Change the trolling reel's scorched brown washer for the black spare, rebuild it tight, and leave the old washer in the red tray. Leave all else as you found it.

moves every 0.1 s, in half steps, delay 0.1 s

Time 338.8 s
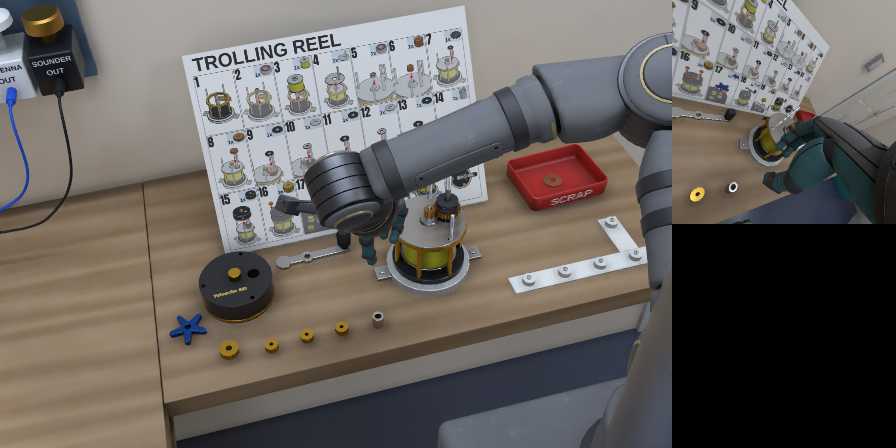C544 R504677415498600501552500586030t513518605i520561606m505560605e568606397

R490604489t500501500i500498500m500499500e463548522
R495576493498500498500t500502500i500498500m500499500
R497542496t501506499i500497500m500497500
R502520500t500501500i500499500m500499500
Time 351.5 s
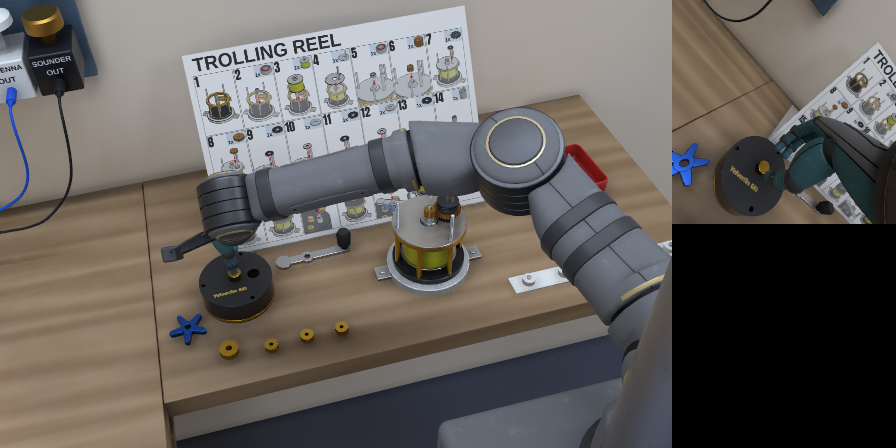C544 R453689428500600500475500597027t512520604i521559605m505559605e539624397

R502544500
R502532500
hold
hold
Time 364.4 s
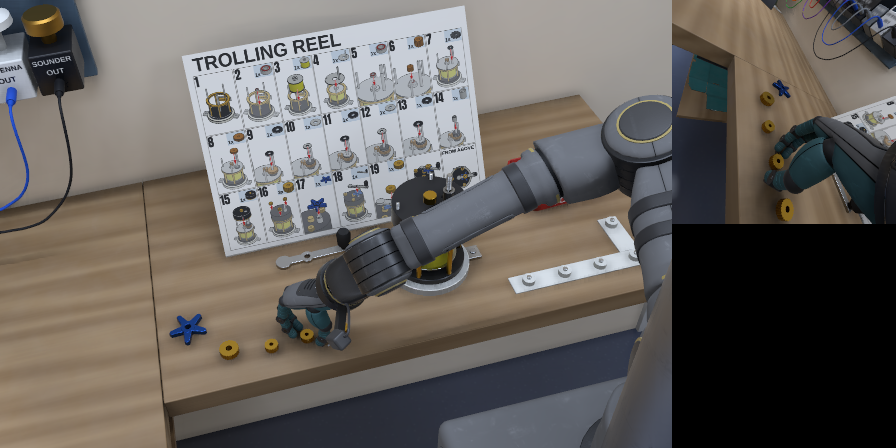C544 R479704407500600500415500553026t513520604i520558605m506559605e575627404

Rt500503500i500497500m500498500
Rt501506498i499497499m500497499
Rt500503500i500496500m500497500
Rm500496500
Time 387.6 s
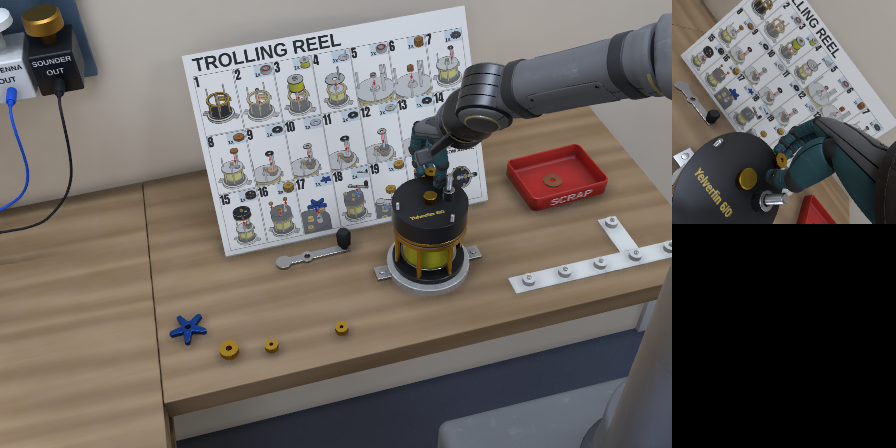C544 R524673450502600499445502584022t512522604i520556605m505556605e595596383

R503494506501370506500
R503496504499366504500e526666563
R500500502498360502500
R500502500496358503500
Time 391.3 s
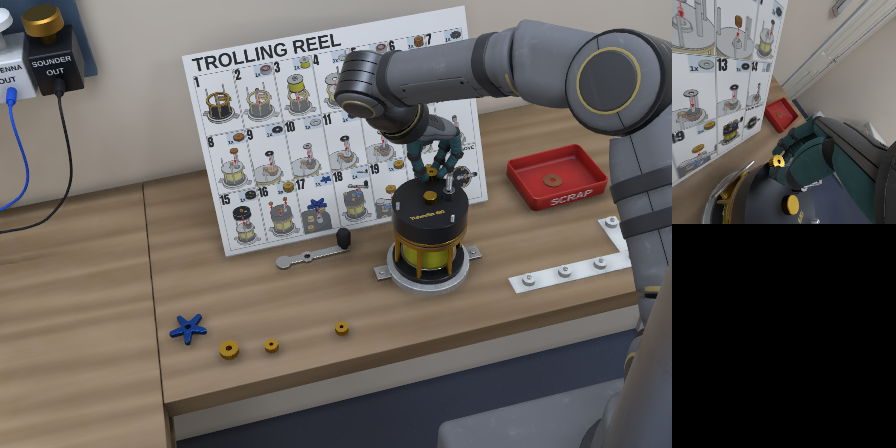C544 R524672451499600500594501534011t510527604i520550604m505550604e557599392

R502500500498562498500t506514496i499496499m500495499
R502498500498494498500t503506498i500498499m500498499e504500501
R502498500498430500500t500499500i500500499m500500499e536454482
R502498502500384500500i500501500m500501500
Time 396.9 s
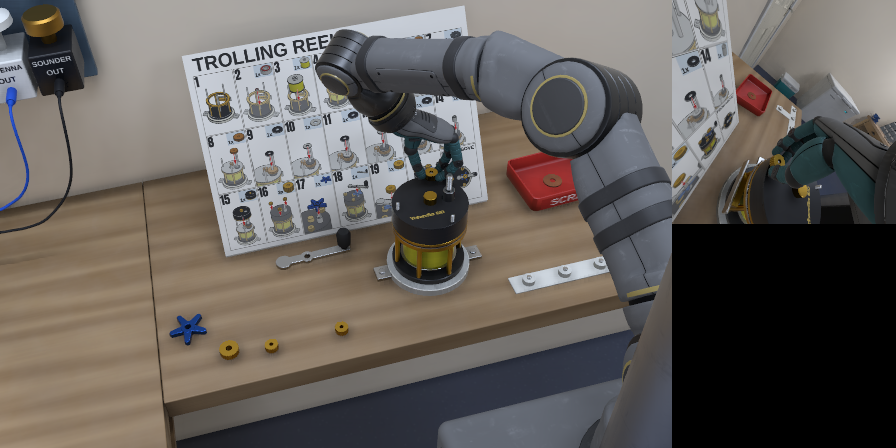C544 R524673451500600501599500512013t510526605i520550605m505551605e555602393

R502500498498358500500t500499500i500503500m500502500e579420450
R501500496500356500500t500498499i501505500m500504500
R501500496500356500500t501497499i500505500m500503500
R501500496500356500500m501503500e581454445
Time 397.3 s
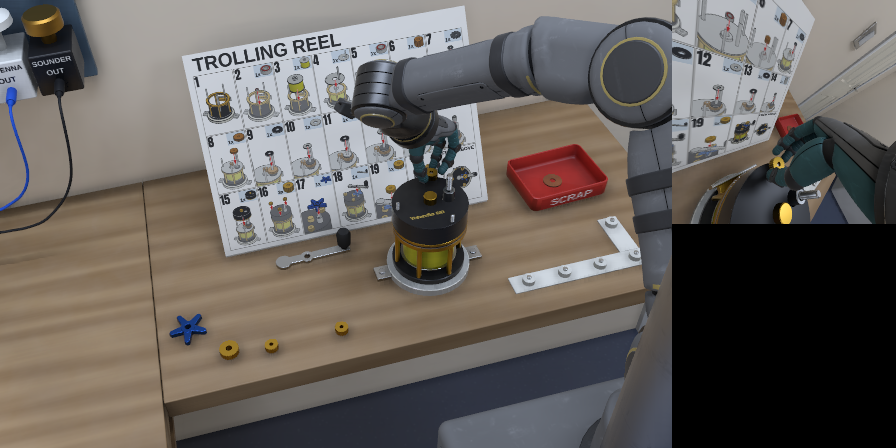C544 R524672451499600501559500580019t511522605i521553605m505554605e568589384

R499502496498356498500t502499500
R500502498498358500500t501500500
R500502498498362500500t501501500e621540510
R500498502500368502500
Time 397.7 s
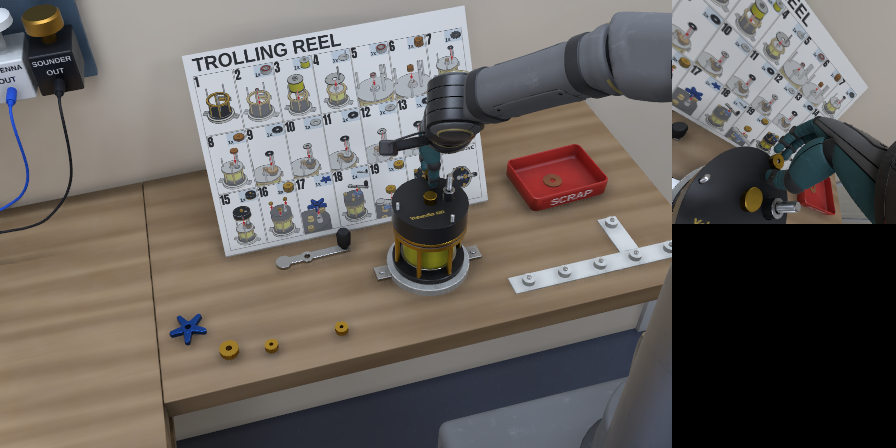C544 R524673450501600499481501598023t513521604i520556605m506556605e582587379

R503496506501372504500
R503496508501372506500t499500501
R503496506501370506500
R502496502499364504500e526666563
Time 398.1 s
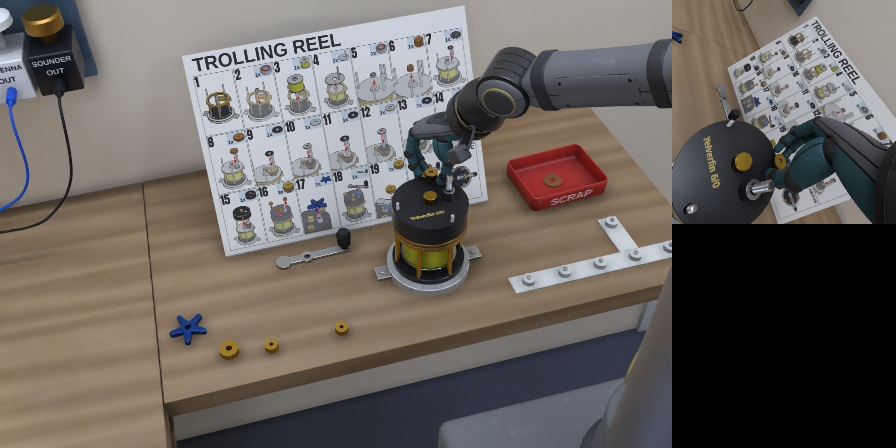C544 R524673451502600500419502558023t513522604i520557605m506557605e604611388

R502498502498360502500
R500500500498358502500
R498502500498356502500t500505499i500497500m500497500
R498500498498356502500t500506499i500495500m500496500
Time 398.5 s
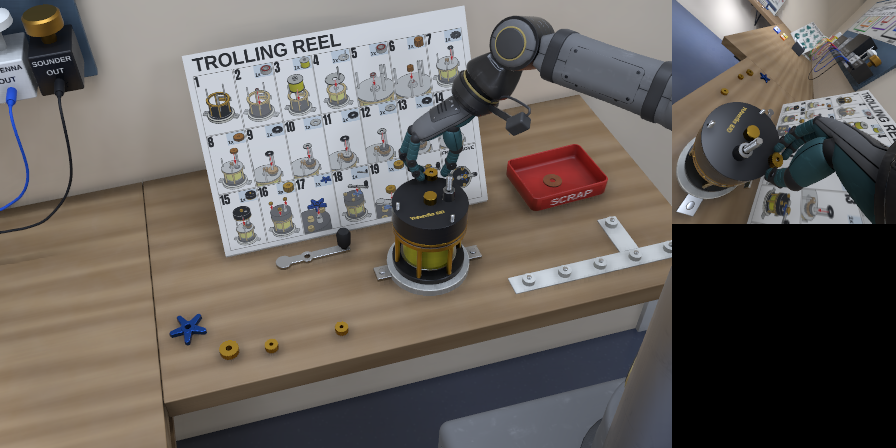C544 R524673451501600501402501482022t513522605i520556605m506557605e595629399

R498500498498370500500t500506500
R499498496498412500500i499500500m500496500
Rt500498500m500496500
Rm500496501
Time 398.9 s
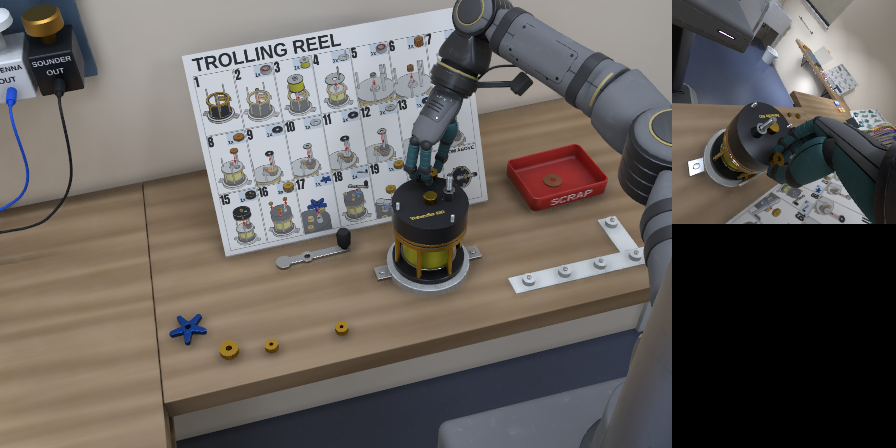C544 R524673451499600500434499425014t513527605i520554605m506552605e576631405

Rt500506498i500496499m500500499
Rt501512497i500494499m500499499
Rt501511497i500495499
R502498500500530500500t501509498m500498499e544506493
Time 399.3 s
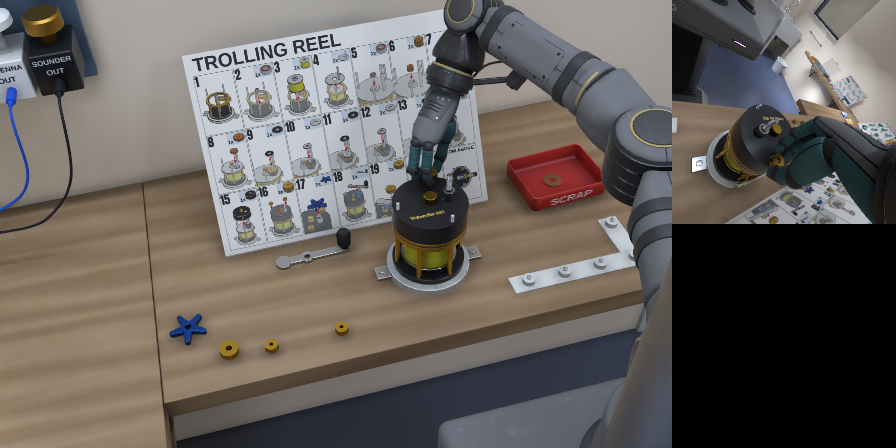C544 R524673451499600500436499423012t513527604i520552605m505552605e575631405

R500498500500574498500t501510498i499496499m500497499
R502498500500612500500t501511497i499495499m500496498
R502498500500630500500t502513496i499494498m499495498e638480451
R500498498500636502500t502513495i499493497m499494497
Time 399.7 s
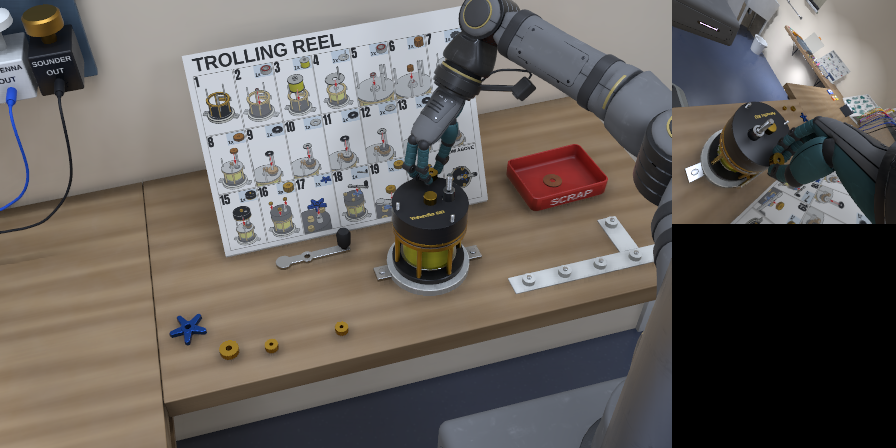C544 R524673451501600500415501447011t512528604i520552605m506552605e587631402

R500498498500638502500t502514495i498492497
R498498498501638504500e561402434
R498498498501634504500
R498498500501626504500
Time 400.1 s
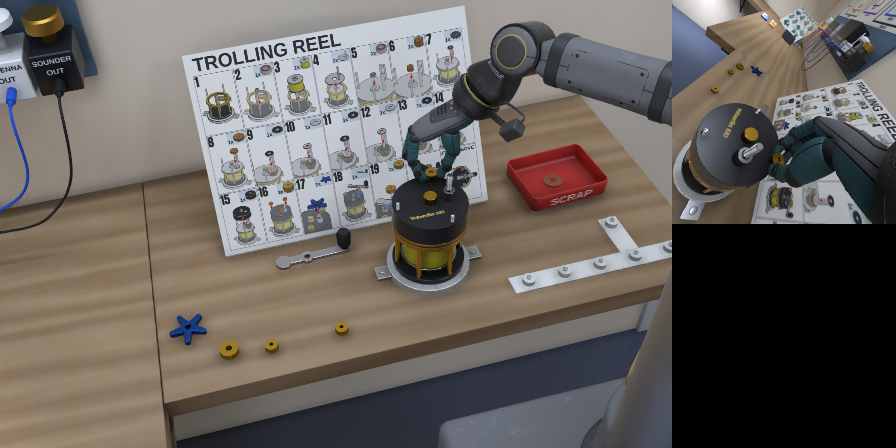C544 R524673451502600500406502534010t513528604i520552605m505550604e605615389

R498500500500616502500e416340442
R498500500500610502500
R498498500500606502500e376392456
R498498502500610502500
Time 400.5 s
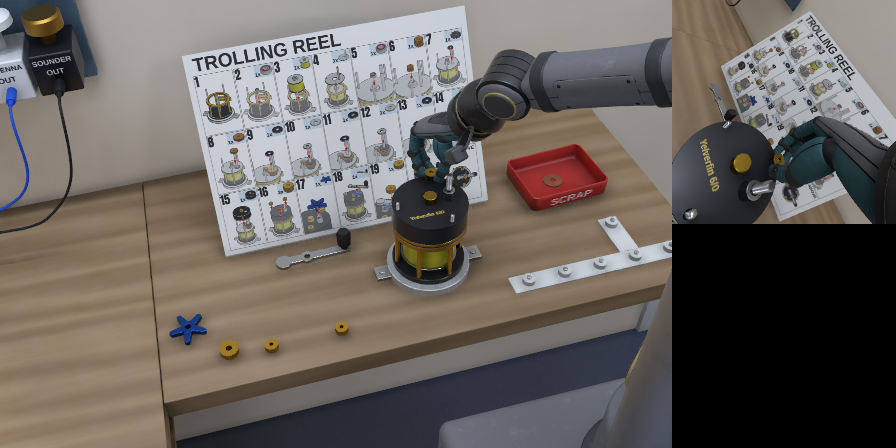C544 R524673450501600499448501585010t511528604i520552605m505551604e588590380

R501498504502616502500
R501498504502626500500e411494511
R501496504502632500500
R501498504502636500500
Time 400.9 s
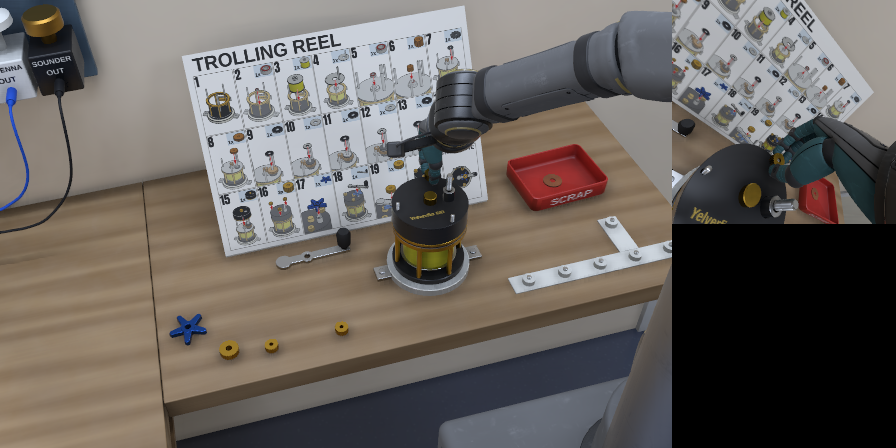C544 R524673450499600499512501599011t512528604i520552605m505550604e573587380

R501498504500638498500t503515495m500496499e424552558
R500498502500638498500
R502500502498638498500
R502500502498638498500e425588554
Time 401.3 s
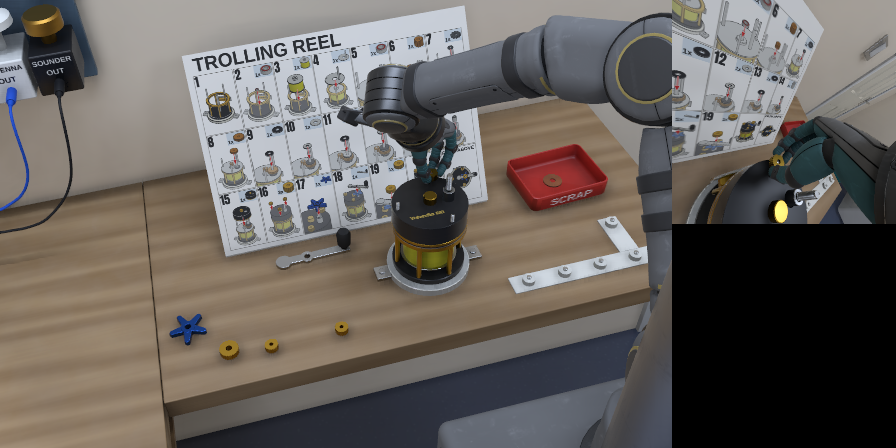C544 R523673451498600500579501561011t510527604i519550605m505550605e560596389

R502500500498636498500t506516495i499495499
R502500500497606496500
R502500498497564496500t507515496i500496499
R504500497498500498500t503506498i500498499m500497499
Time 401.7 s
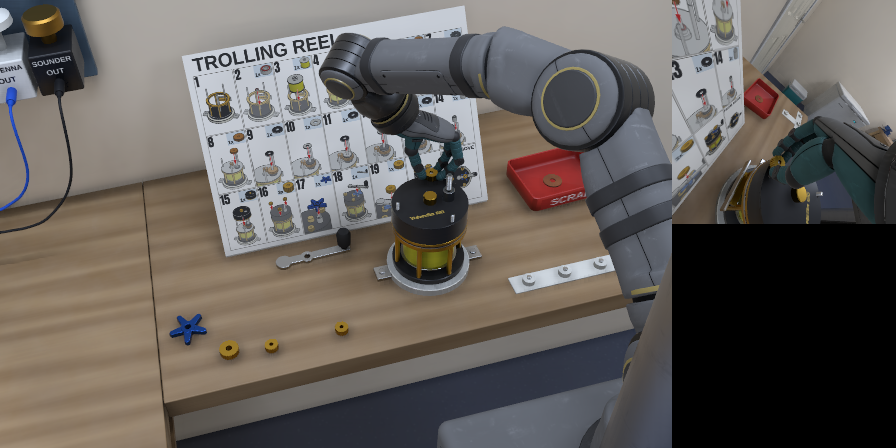C544 R523673451499600501600501499011t510528604i519550605m505552605e552606395

R504500499498442500500t500499500i500500499m500499500e530460485
R504500499498400500500t500498500i499501500m500501500
R502500498498382500500t500498500i499502500m500502500
R502500498498378498500t500499500i500503500m500503500e564428458
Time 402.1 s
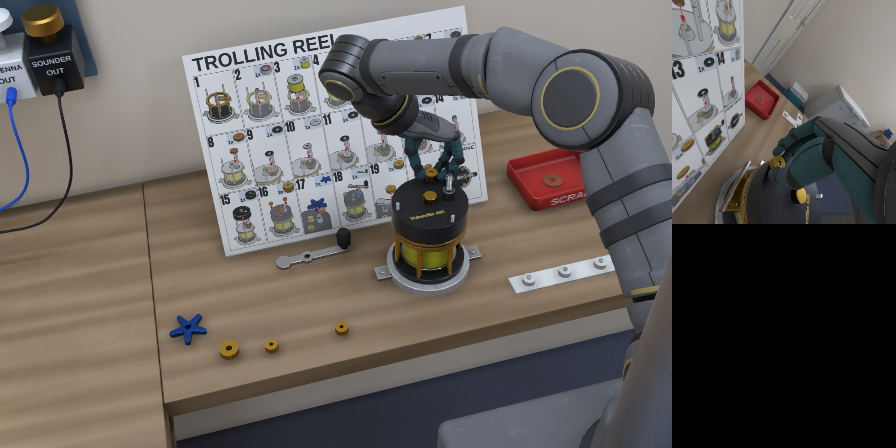C544 R524673451499600501597500525015t510524605i519551605m505552605e557600392

R501500496498378498500t500498500i500504500m500504500
R502500498500378500500t500498499i500502500m500502500
R502500498500376500500e571448449
R500500498498376500500
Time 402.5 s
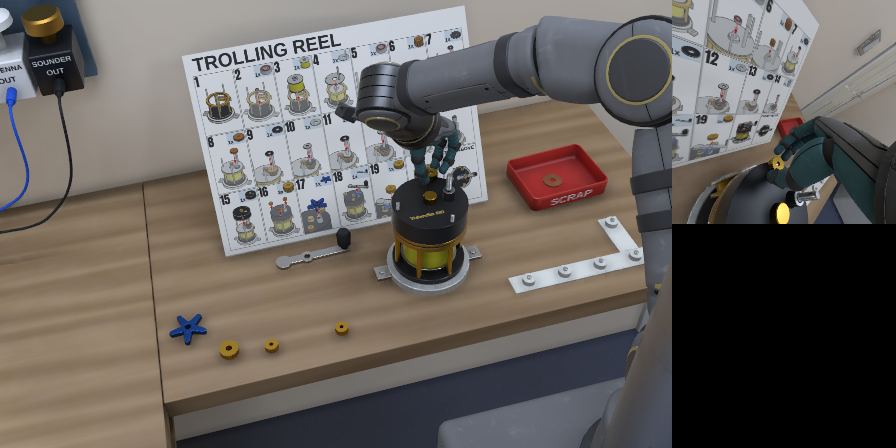C544 R524673451500600501557500582021t510522604i519554605m505556605e568589384

R499500496498376500500
R500500498498376500500t501499500i501501500e577490474
R500502498498376500500t503501501i501501501m501499500
R500502500498378502500t503504501i501498501m501495500e621556522
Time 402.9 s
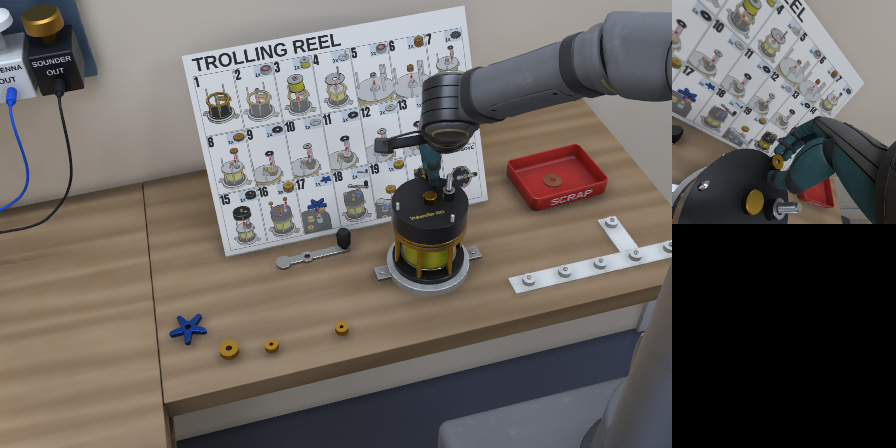C544 R524673451501600499497501600021t510522604i519554605m505556605e576586379

R501498504501378504500
R503496506503406506500t500505500i500495500m500499500
R503496506503444506500t499505500i500498500m500501500
Rt499502499i500496499m500498499
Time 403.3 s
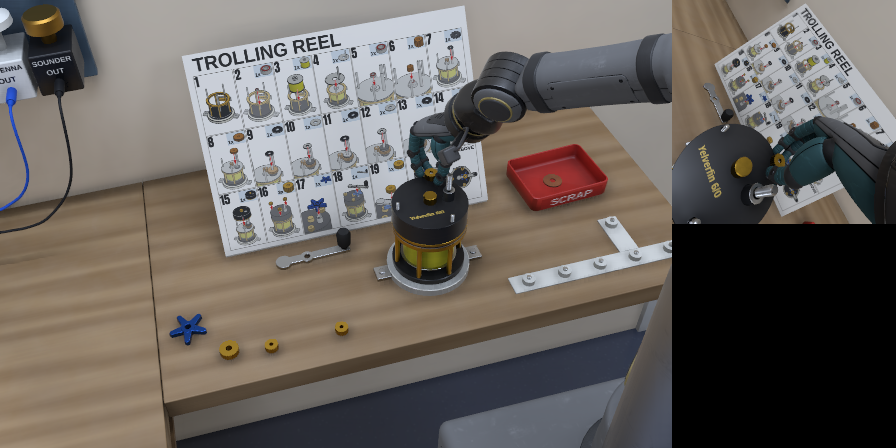C544 R524673451501600499435501576016t514525605i520555606m506553606e596597383

Rt500507498i499493498m500495499
Rt501508497m500494498
Rt501509497i499495498
R500498502500510500500t501510497i499495498m499495498
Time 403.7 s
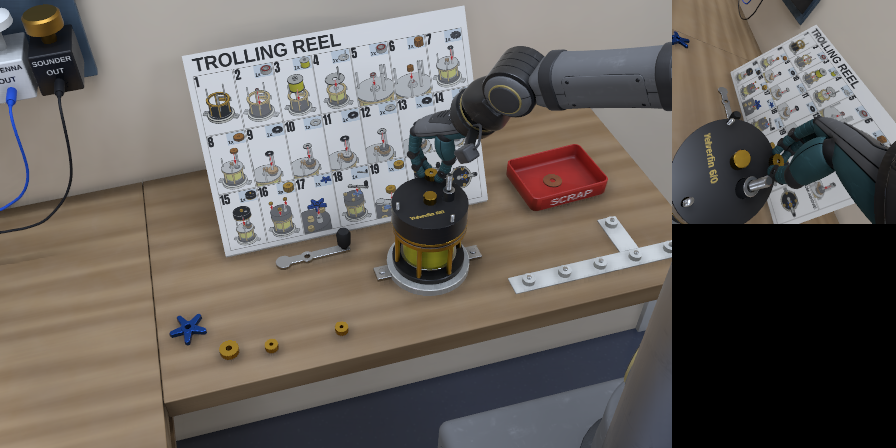C544 R524673451500600500428499569012t513527604i520551606m506551605e600601384

R500500500498542498500t501511497i499494498
R500502500498576498500e400406465
R500500500498602498500
R500498502500612500500t503511497e380432468
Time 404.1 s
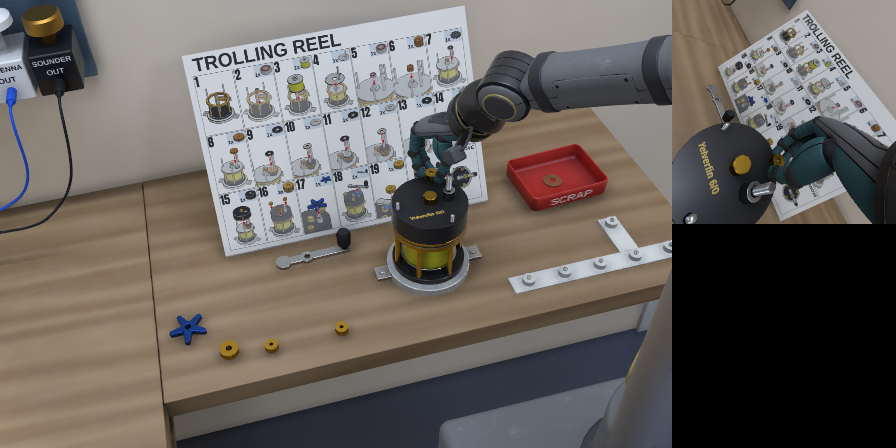C544 R524673451500600499448501586011t511527604i520550605m505551605e587589380

R502498502502618500500t504513496m500494497
R503496504504624499500t505514495i498494498m500493497
R503496504504626499500t505511497i499495499m500494498e428518531
R500496502502628500500t506511497
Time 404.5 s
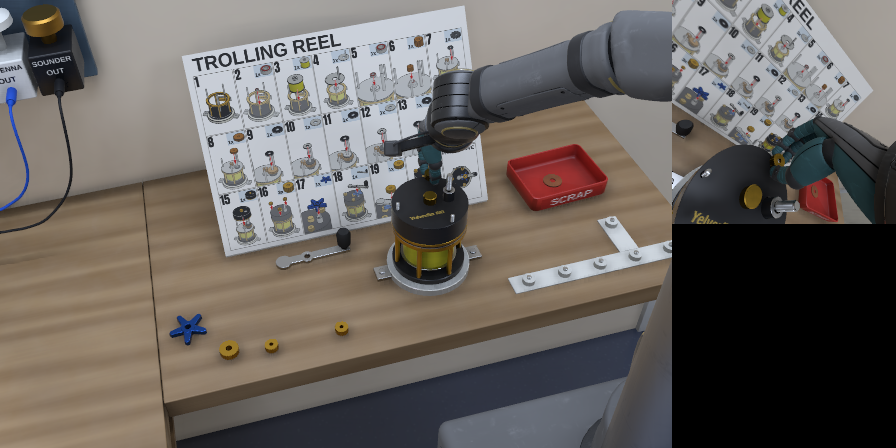C544 R524673451500600499514501599010t509528604i520550605m505550604e571586380

R498498502500628500500t508512496i498494498
R498500502500628500500t509515495i498493497
R496500503500626498500t510515495e429572555
R498500502500626498500i499494498
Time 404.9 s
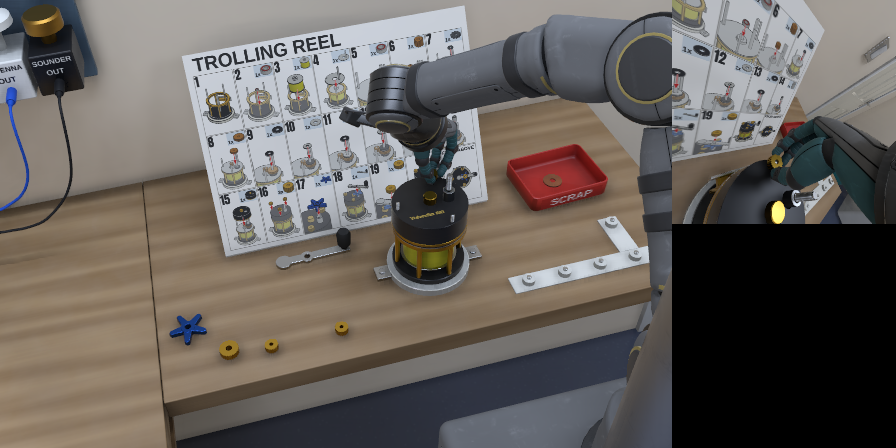C544 R524673451499600500571501570009t507527604i520549605m505548604e563592386

R498500502498628498500t512515496
R498500502498616500500t513515496
R500502502498578500500m500495498
hold
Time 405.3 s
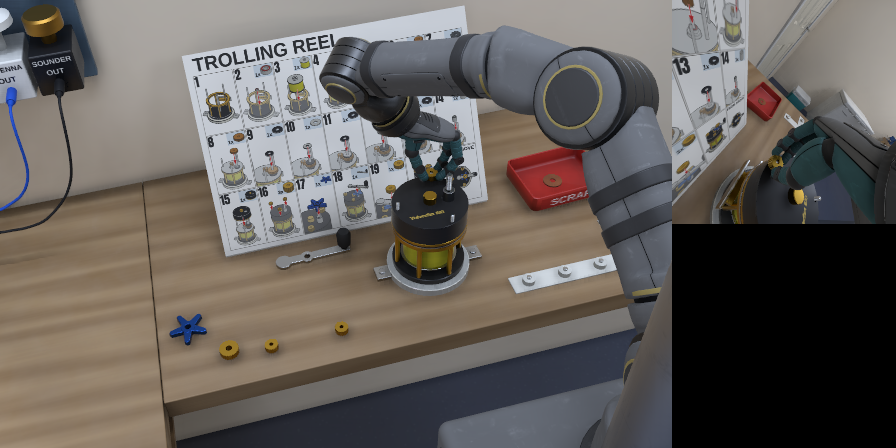C544 R524672451500600500600500505009t508528604i520550605m505550605e552605394

R504502499498512500500t508514495m500493497
hold
Rt501514495m500492496
Rt499512496m500493497
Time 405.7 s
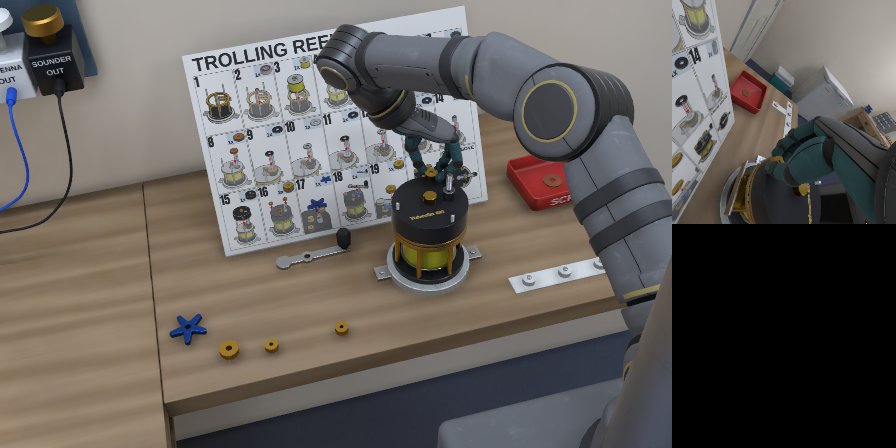C544 R524673451500600500599500489008t518529604i520548605m505551605e550609395

Rt499505499i499498500m500497499
Rt499500500i500501500m500501500
Rt499499500i500502500
Rt499498500i500502500m500502500
Rt500498500i500503500m500503500
R500500498500500500500t500496500i500504500m500505500
Rt497493500i500509500m500506500
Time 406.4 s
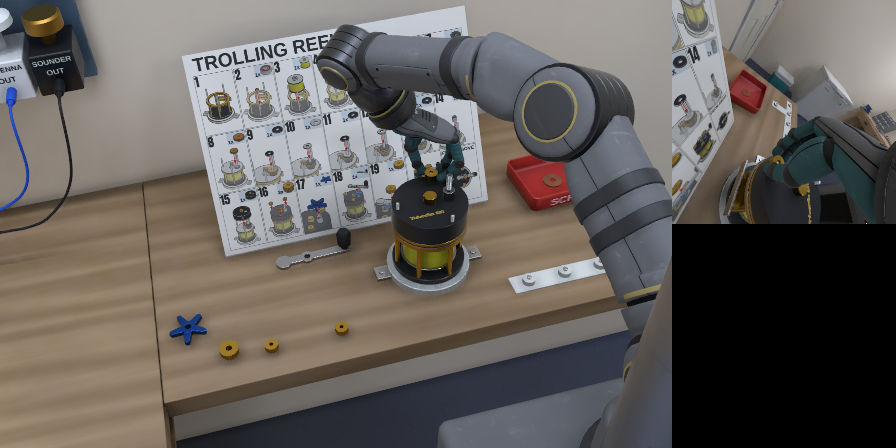C544 R524673451500600500599500488015t518525605i520551605m505554605e550609395

Rt496495500i500507500
Rt496497500
hold
R502486502
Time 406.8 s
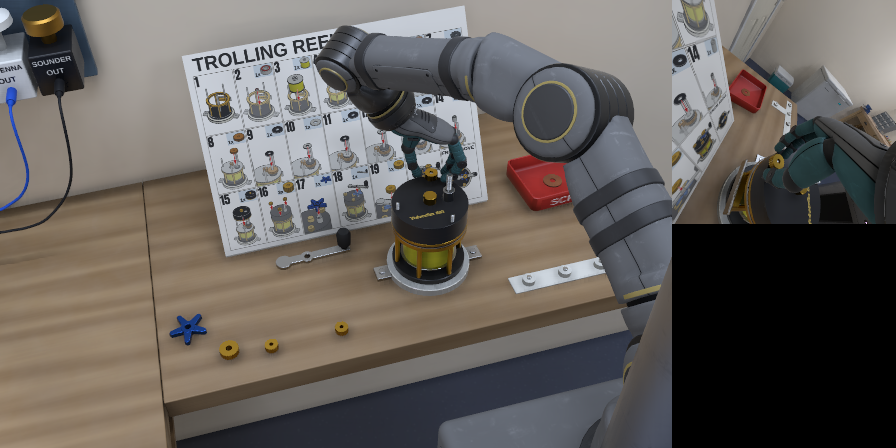C544 R524673451500600500599500488026t514520605i520559605m505559605e550609395

R502470502t499500500
R502448502
R502432500
R490432489500486500500
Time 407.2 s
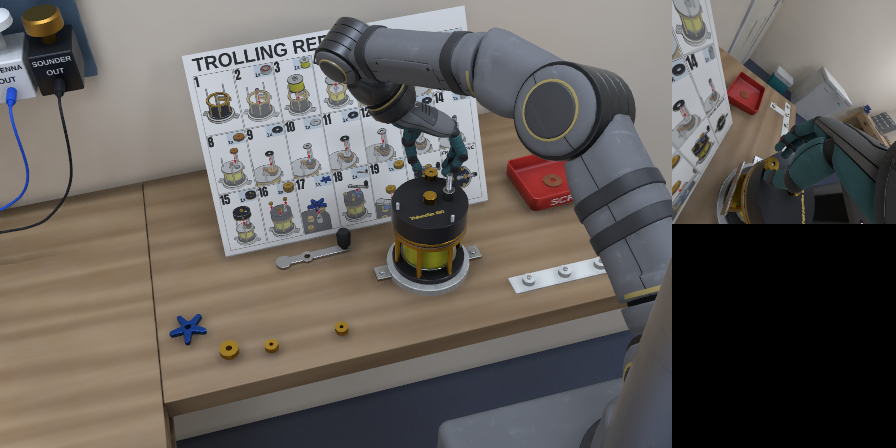C544 R524667451500600500599500488027t513520605i520559605m505559605e549606394

R472446476500466500500
R451466459500444500500
R435484447500426500500
R426494438500414500500
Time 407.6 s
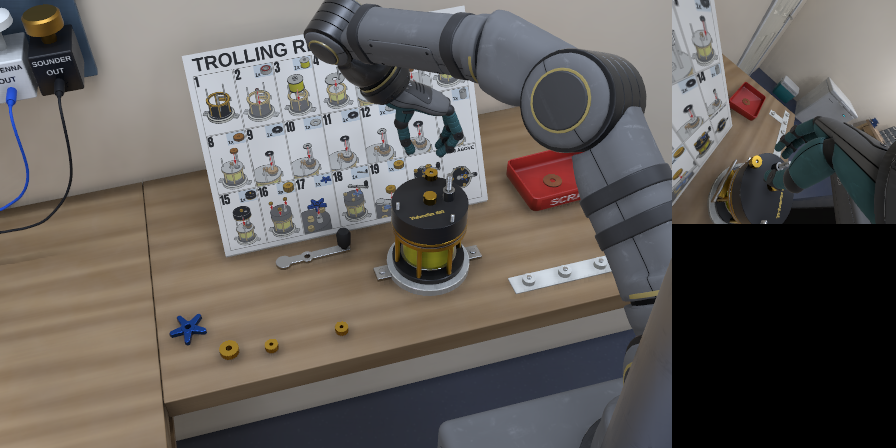C544 R518659447500600500600500509027t513520605i520559605m505559605e550598388

R423498435500410500500
R421500433500408500500
R423502435500408500500
R426510438500408500500e515466465
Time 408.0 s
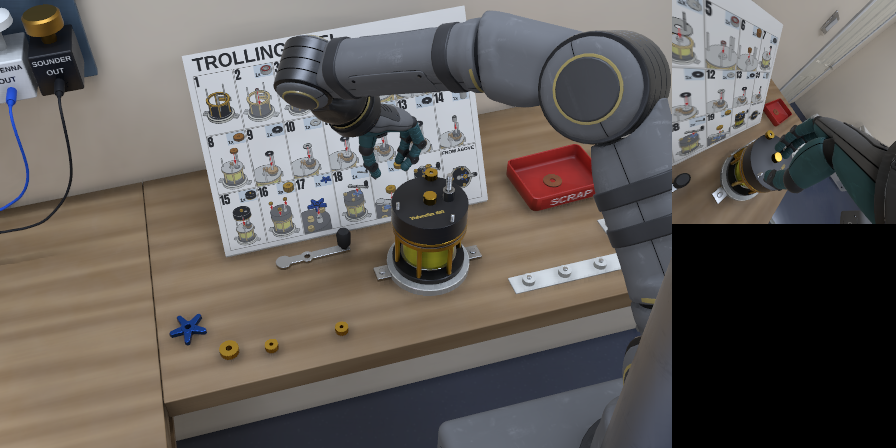C544 R505659436500600500581499558027t513520605i520559605m505559605e551589380

R428520440498408502500
R433536445498408502500
R438550449498410502500
R442560450500410500500
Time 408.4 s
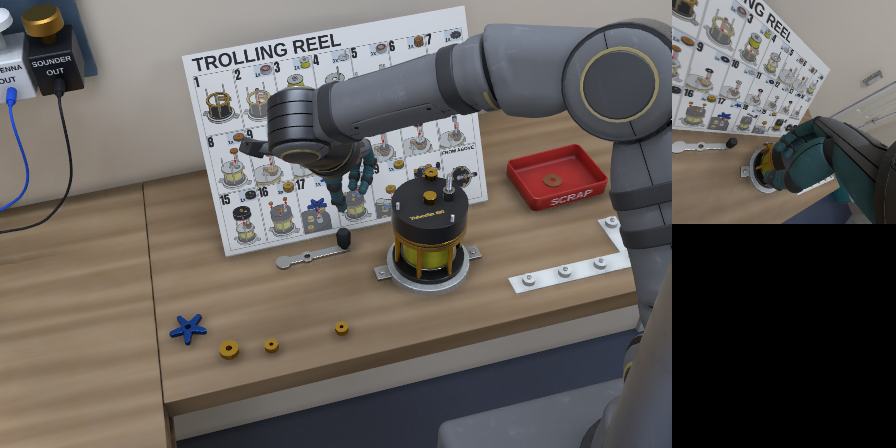C544 R493663426500600500540500592027t513520605i520559605m505559605e553585376

R442566452500408500500e507502507
R442568452500408502500e506508515
R444570452498408502500e504516524
R444570454498408502500
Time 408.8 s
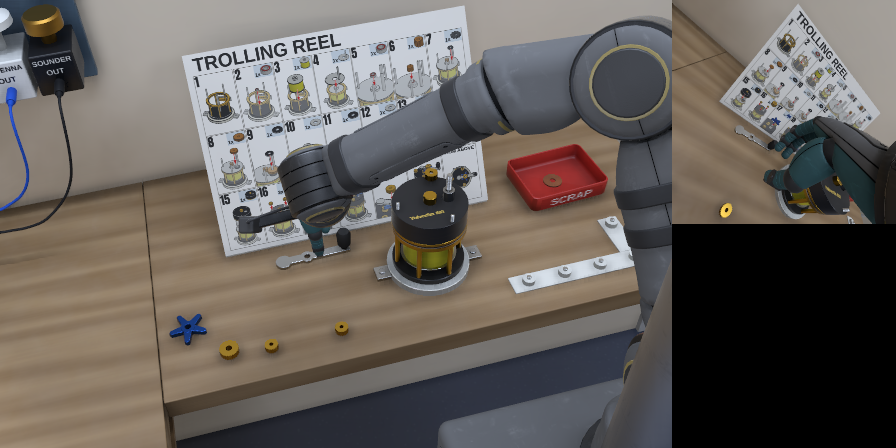C544 R483674418501600501487499599027t513520605i520559605m505559605e554586378

R444570452498408500500
R443570454498410502500
R444568454498412502500
R452558463500424502500
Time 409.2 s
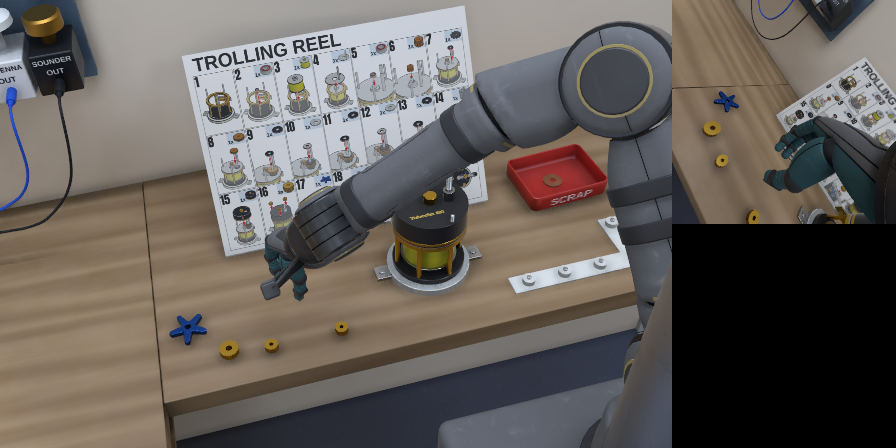C544 R473686409501600500438500579027t513520605i520559605m505559605e552592384

R464546473500440502500
R478528485500462502500
R491514493
hold
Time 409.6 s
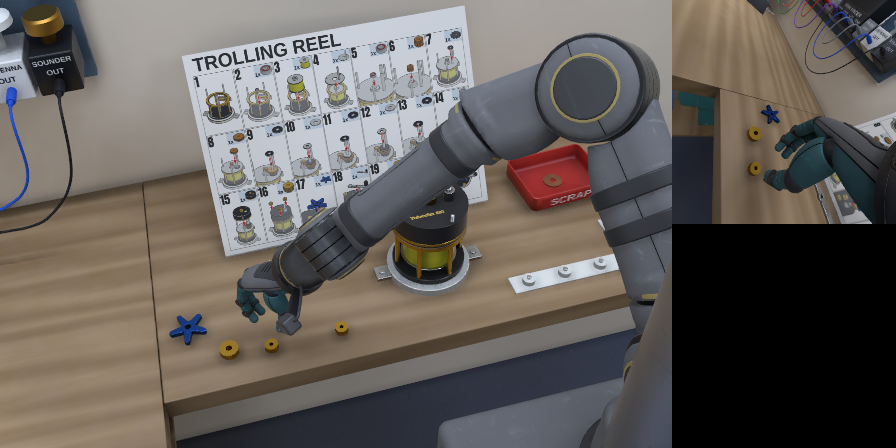C544 R467693405500600500417500555027t513520605i520559605m505559605e551596387

hold
hold
Re508510511
R500500502e520526527
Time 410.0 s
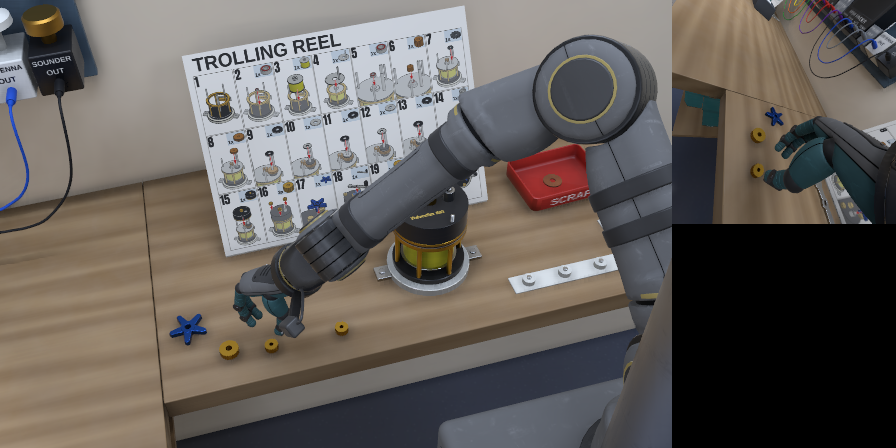C544 R466693404500600500415500553027t513520605i520559605m505559605e551597388

Re533544544
Re542560552
Re545570554
Re544580552
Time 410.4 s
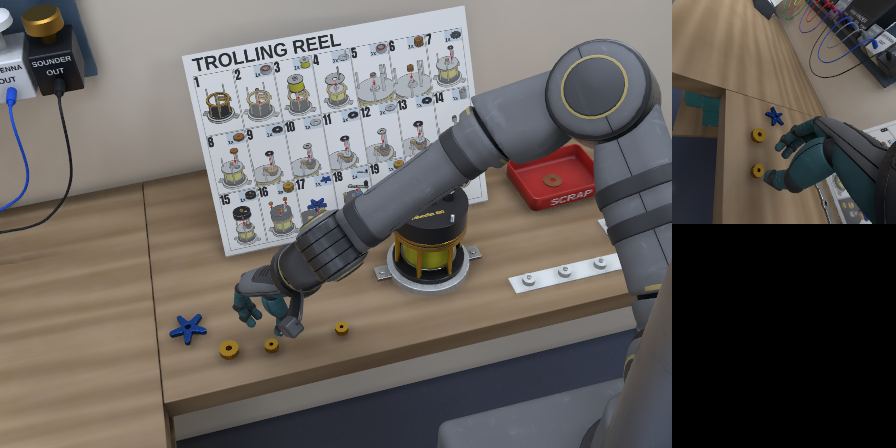C544 R466694404500600500415500553027t513520605i520559605m505559605e557605395

Re546586548
R502498502e534578535
Re521550521
hold
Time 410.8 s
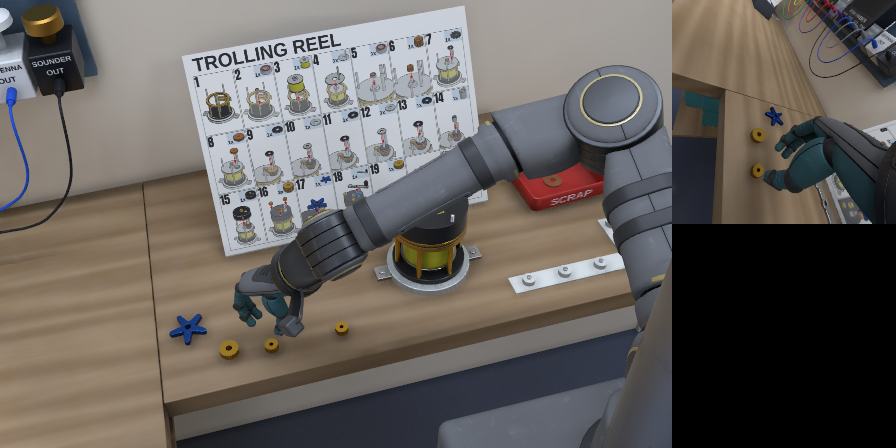C544 R466694404500600500415500553027t513520605i520559605m505559605e563618402

hold
hold
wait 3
R502510500
R504524497
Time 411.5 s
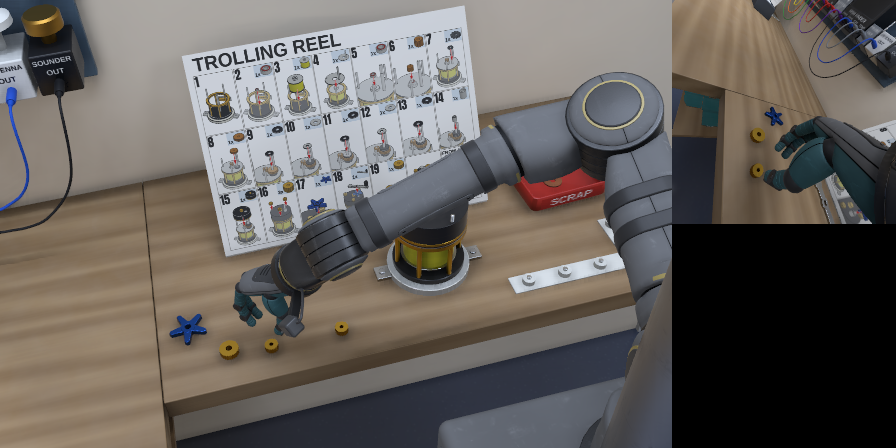C544 R466694404500600500415500553027t513520605i520559605m505559605e563619402

R503544495
R503554495
R504550497
R504538499
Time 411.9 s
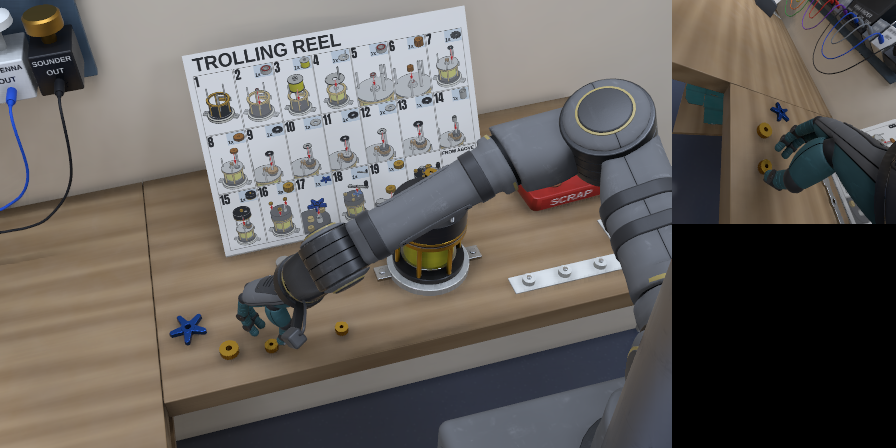C544 R467701404500600500415500553027t513520605i520559605m505559605e562623403

R502520500
hold
hold
Rt500503500i500498500m500498500
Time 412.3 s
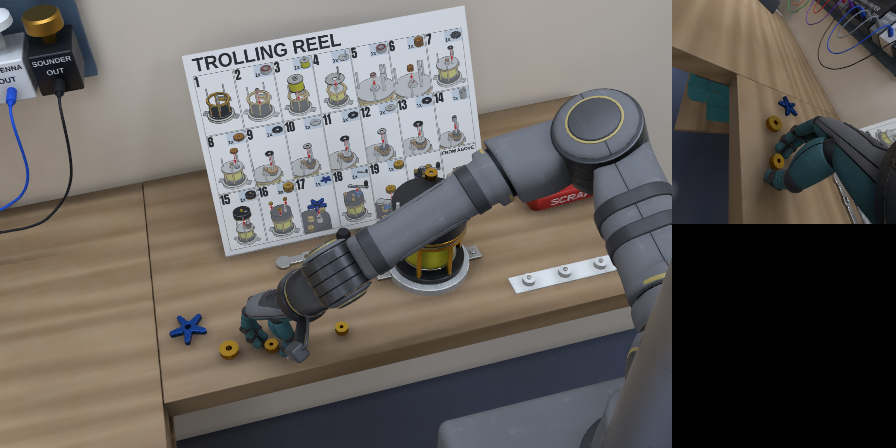C544 R467705404500600500415500553026t513520605i520559605m505559605e561624404

Rt500505500i500492500m500492500
Rt500505500i500490500m500490500
Rt500505500i500495500m500495500
Rt500505500i500495500m500495500
Rt500502499i500499499m500499499
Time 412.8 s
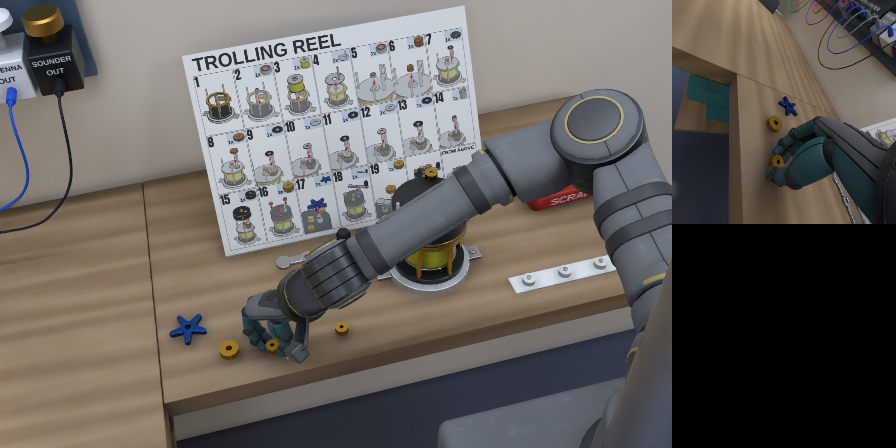C544 R467705404500600500415500553014t513524605i520551605m505551605e561624404

Rt500507497i499496498m500496498
Rt501513496i498494498m499494497
Rt501515495m499493497
Rt501513496i499494498
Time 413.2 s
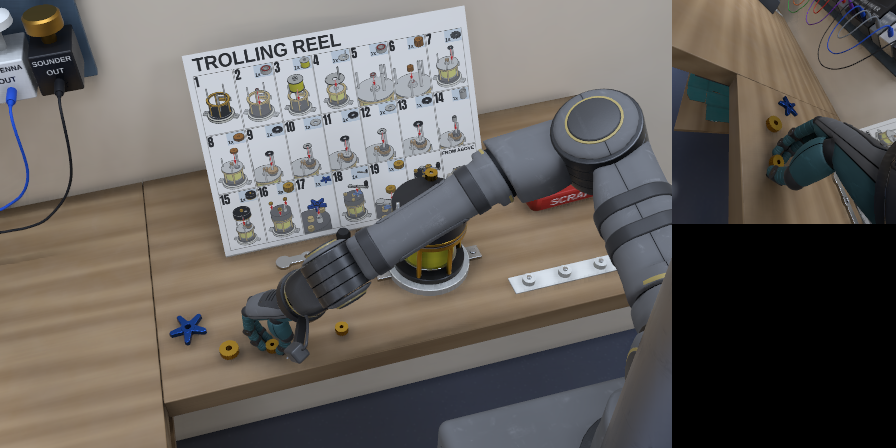C544 R467705404500600500415500553011t513527604i520550605m505550605e561624404

Ri499493498
hold
hold
R502482502
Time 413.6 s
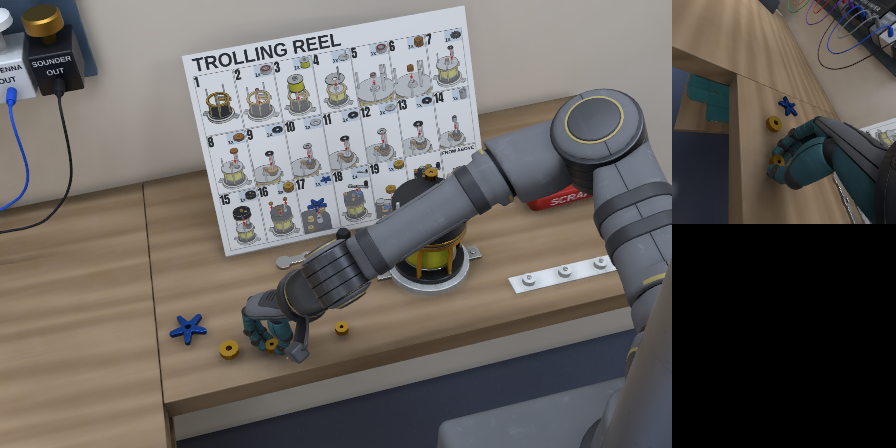C544 R467705404500600500415500553011t513527604i520550605m505550605e561624404

R509462505500496500500
R528436514500480500500e549458493
R552418523498462498500e579446486
R572406532498446498500e604446480
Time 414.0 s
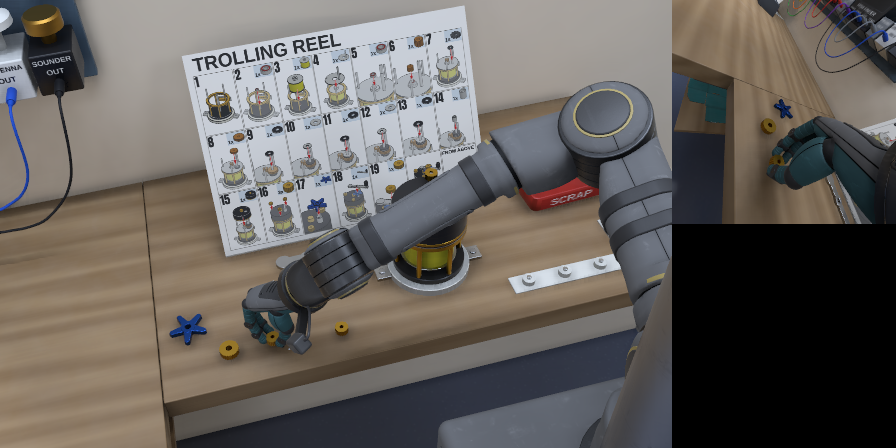C544 R469698405500600500412500548011t513527604i520550605m505550605e567619402

R582400536500440500500e616468478
R587396538500436502500e619506482
R589396537500434502500e609542488
R589394537498432500500t499513496e590558491
